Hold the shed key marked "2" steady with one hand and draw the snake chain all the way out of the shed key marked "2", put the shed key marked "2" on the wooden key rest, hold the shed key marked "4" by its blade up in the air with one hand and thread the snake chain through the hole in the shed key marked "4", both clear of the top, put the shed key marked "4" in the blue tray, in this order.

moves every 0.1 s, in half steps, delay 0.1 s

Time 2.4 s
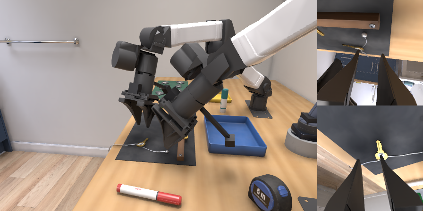C521 R488575389484591463588496453030 L506575366439573531455501410032

L502508502498500500497
hold
hold
hold
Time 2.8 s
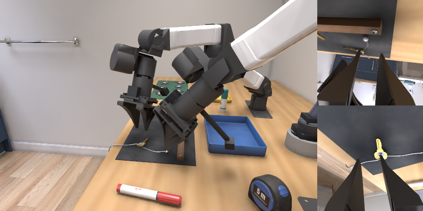C521 R487576387484591463589497455030 L506576367439573530455500411029

R505512493494500497497 L497506508500500502500
R510520487490502496496 L494514513499502504496
R517528483489502494496 L489522518499502506500
R512524488489502494500 L489526518499500506500
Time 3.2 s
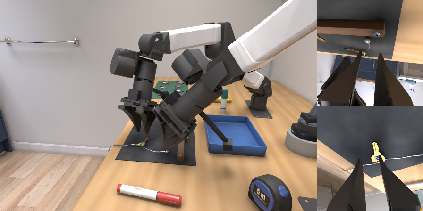C521 R488579386486590459589493454023 L505577368438572531454499411025

R506518489 L492528513499500504500
R502512490494502501500 L497526506
R498508500 L500522500
R503512496498500500500 L500516500500500500497
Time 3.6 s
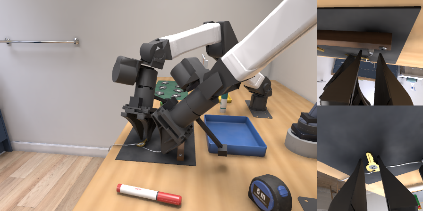C521 R489583385487589456588490453023 L503582371436571531455498411025

L500510500500500500497
hold
R500510500500500498496 L502506500498502500496
L502506500
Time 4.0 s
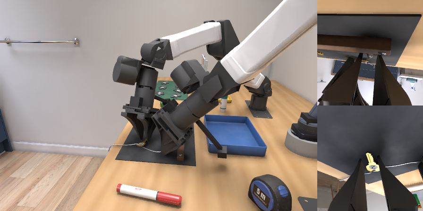C521 R489583384486589456588490453022 L503583370436571531455498411018

R500510500498500498496 L504506501500500500496
hold
R502510498500500498496 L500508498498500500496
hold
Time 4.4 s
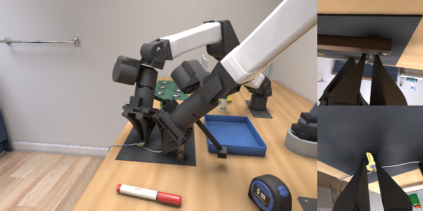C521 R489583384486588455588490453011 L503583371436570531455498411010

R502510502500500498497 L502506498498500500497
hold
R502512502500500498497
hold
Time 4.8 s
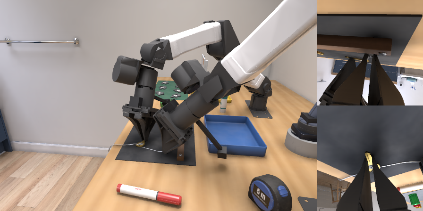C521 R489583384486588455588490453007 L503583371436570531455498411009

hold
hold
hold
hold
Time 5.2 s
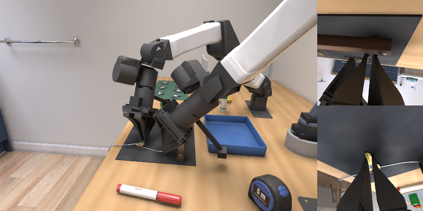C521 R489583384486588455588490453007 L503583371436570531455498411009

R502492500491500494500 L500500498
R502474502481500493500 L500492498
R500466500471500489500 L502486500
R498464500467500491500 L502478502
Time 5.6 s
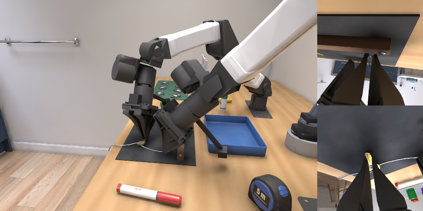C521 R489581384490585448587483454007 L504582370437571530455497411009

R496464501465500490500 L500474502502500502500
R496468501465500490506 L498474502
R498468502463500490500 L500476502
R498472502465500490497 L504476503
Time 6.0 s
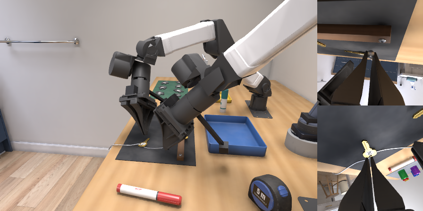C521 R489576385497572430585466461004 L504579370436571531455498411010

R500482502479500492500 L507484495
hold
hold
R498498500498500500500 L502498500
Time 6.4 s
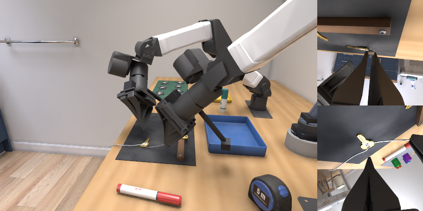C521 R489573385500563422584458465000 L505576370436570531454498411009

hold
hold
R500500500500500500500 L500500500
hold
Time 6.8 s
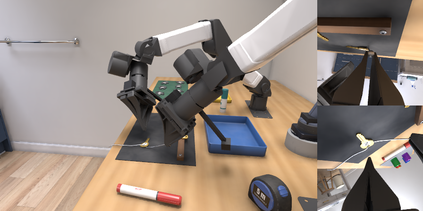C521 R489573385500562422584458466000 L505576370436571531454498411009

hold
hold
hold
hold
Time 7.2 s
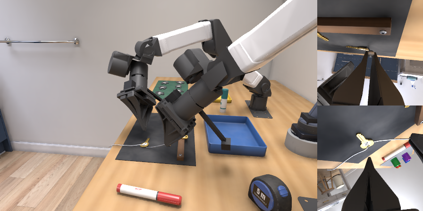C521 R489573385500562422584458466000 L505576370436570531454498411009

R500502502502500500523
R500504500506498503500
R500508502513496506500
R502512500522492512500
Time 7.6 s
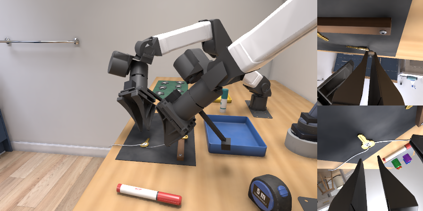C521 R489573385500564423585459465023 L505576370436570531454498411009

R505518497528488515500
R507522497530488515500
R507524497532488515500
R506526499532488513500
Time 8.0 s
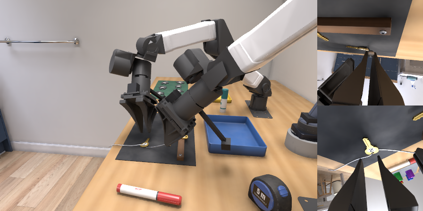C521 R490576385497577436590475466023 L505576370436570531454498411009

R504528499530488513500
R502530498522492512500
R502530500
R502526500506498501500
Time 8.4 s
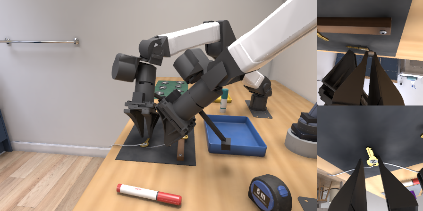C521 R490581384493586450594489468023 L505576370436570531454498411009

R505516497
hold
hold
R502514502500498498496
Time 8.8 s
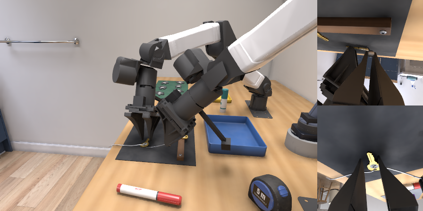C521 R491583384493587451594490468023 L505576370436570531454498411009

hold
R505512497502498498496
R504512499502500498496
R502512502500500498496
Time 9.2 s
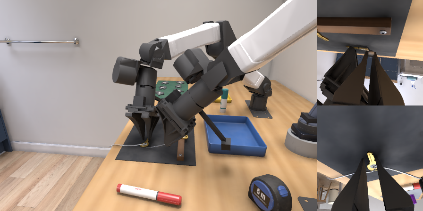C521 R491583384493587451594490469015 L505576370436570531454498411009

R504512499500500498496
R507512497500498498497
R506514503501500496497
hold
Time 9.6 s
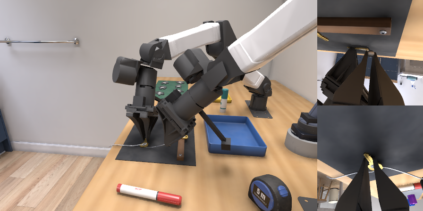C521 R490583384492587451594491469008 L505576370436570531454498411009

R509512497501500496497
hold
hold
hold
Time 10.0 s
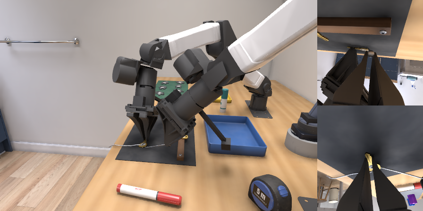C521 R490583384492587451594491469007 L505576370436570531454498411009

hold
hold
hold
hold
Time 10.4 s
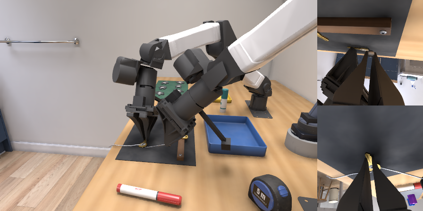C521 R490583384492587451594491469007 L505576370436570531454498411009

hold
hold
R506492503493500493500
R505474505484500487500
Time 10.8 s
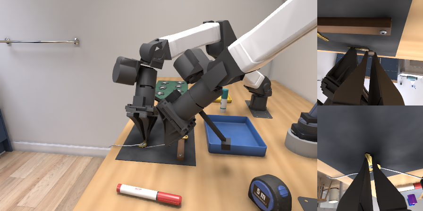C521 R490583384492586450594490469007 L505576370436570531454498411009

R505468505476500484500
R503470505471500481500
R503474507469500481500
R503478507469500481500
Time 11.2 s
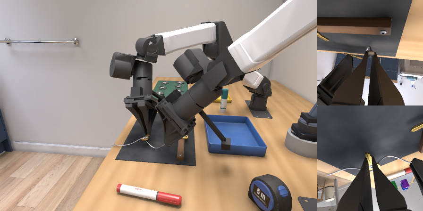C521 R491577385502578437592474472007 L505576370436570531454498411009

R505480507469500479500
R503482505471500481500 L502500498
R502488502480500487500 L511498492
L523498484
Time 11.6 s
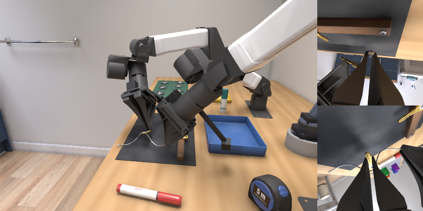C521 R492573387512563423588457478007 L505576370436571531454498411009

L537496474
L546496467
L551496464
L553498462
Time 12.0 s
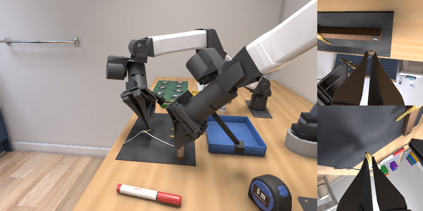C521 R492573387512562422587456479007 L514575364436570531454498411009

R498502500 L553498460
L553498462
L544500469
L533500475
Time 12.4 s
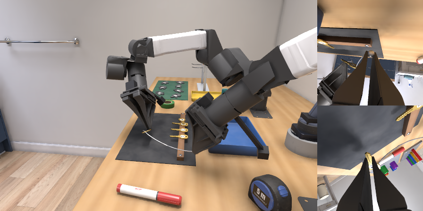C521 R492573387512562422587456479007 L522575358436570531454498411009

L519502483
hold
hold
hold
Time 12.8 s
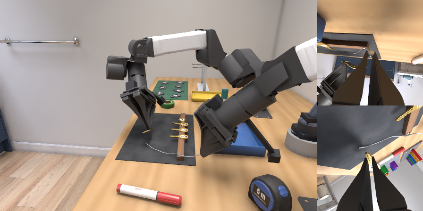C521 R492573387512562422587456479007 L526575356436570531454498411009

hold
hold
hold
R511502494503498505500 L502500498500500500500
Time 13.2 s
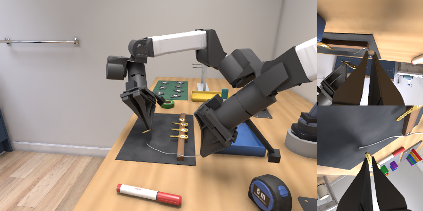C521 R492573387512562422587456479007 L525575356436570531454498411009

R522502487511494510500 L502498498
R537498482520494515500 L501494496500502500500
R545492473523492520500 L499488494500504500500
R554490470527490523500 L499474494502506500500
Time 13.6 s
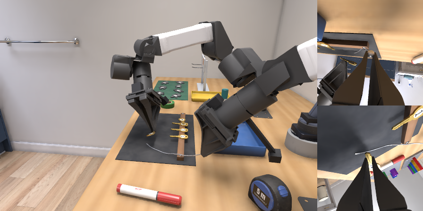C521 R497574384510569429591464478007 L526574355436570532454498411009

R551492472527490523500 L495460493502508502500
R551496476527492523500 L493444491503512505500
R550502478527492521500 L492432487503516505500
R548512478525494518500 L491420482505520505500
